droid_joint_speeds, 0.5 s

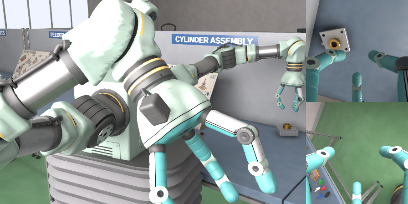R joints 151 82 -112 115 -130 109 5, 444 -480 308, 66 -11 -75, -74 13 -66, 86, tips 0 -51 147, 45 25 147, -45 25 147. L joints 130 73 -126 67 -121 120 -98, 424 624 144, 0 -1 -100, 65 -76 1, 46, tips 0 31 147, 27 -15 146, -27 -16 146. Torso joints 247. Base. Camera 523 -811 504, -45 86 -24, 89 46 -2

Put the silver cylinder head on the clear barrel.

[0.00, 0.00, 0.00, 0.00, 0.00, 0.00, 0.00, 0.39, 0.000, 0.000, 0.000, 0.000, 0.000, 0.000, 0.000, 0.000, 0.000, -0.39, -0.01, 0.11, -0.42, 0.21, -0.30, -0.63, 0.68, 0.000, 0.000, 0.000, 0.000, 0.000, 0.000, 0.000, 0.000, 0.000, 0.000, 0.000, 0.000, 0.000]
